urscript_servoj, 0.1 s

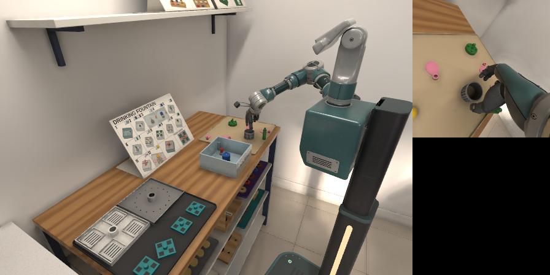R joints 107 49 -119 116 58 -87 119, 523 -219 958, 0 0 -100, 67 -74 0, 72, tips 15 3 124, 24 90 125, 6 90 125, -10 41 66, -22 39 59. Torso joints 702. Base. Camera -138 830 1565, 61 -63 -48, -73 -68 -3
servoj([1.8608, 0.8573, -2.0818, 2.0291, 1.0201, -1.5154, 2.0692])
rq_move(64)
set_thumb([0.015, 0.003, 0.124])
set_index([0.024, 0.090, 0.125])
set_middle([0.006, 0.090, 0.125])
set_ring([-0.010, 0.041, 0.066])
set_little([-0.022, 0.039, 0.059])
set_torso([0.702])
set_base([0.000, 0.000, 0.0000])

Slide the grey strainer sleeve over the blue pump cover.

servoj([1.8271, 0.8499, -2.0898, 2.0201, 0.9904, -1.5005, 2.0888])
set_little([-0.021, 0.039, 0.059])
set_base([0.000, 0.000, -0.0002])
